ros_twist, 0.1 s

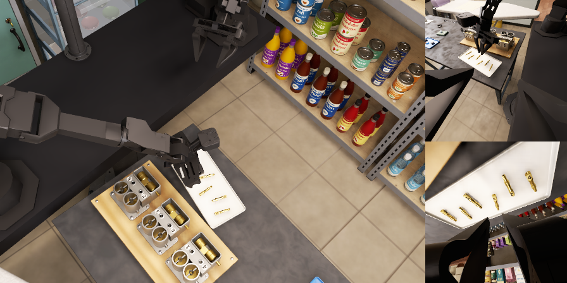R 407 -47 892, 26 44 -86, -88 47 -3, 20. L 240 144 1050, 32 -75 -58, -94 -20 -26, 66. Camera 719 -454 1914, -29 42 -86, 73 68 8

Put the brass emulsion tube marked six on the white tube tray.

right_twist: {linear: {x: -0.017, y: -0.032, z: 0.135}, angular: {x: 0.02, y: -0.04, z: 0.00}}
right_gripper: {position: 0.020}
left_twist: {linear: {x: 0.000, y: 0.000, z: 0.000}, angular: {x: 0.00, y: 0.00, z: 0.00}}
left_gripper: {position: 0.066}
